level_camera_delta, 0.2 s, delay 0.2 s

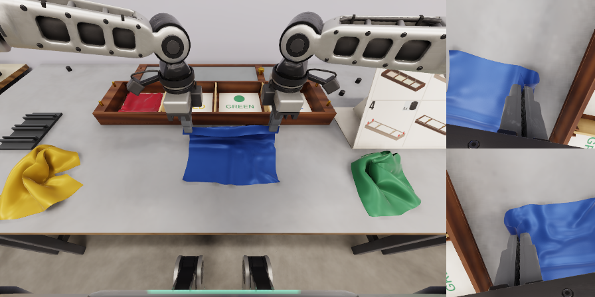R 131 327 331, 0 100 1, 0 1 -100, 2. L -92 328 328, 0 100 1, 0 -1 100, 2. Base. Head 0 52. Camera 413, 0 79 61, 100 0 0

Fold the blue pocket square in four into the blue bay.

R500530448499500500499 L500529448499500500499 B500500500
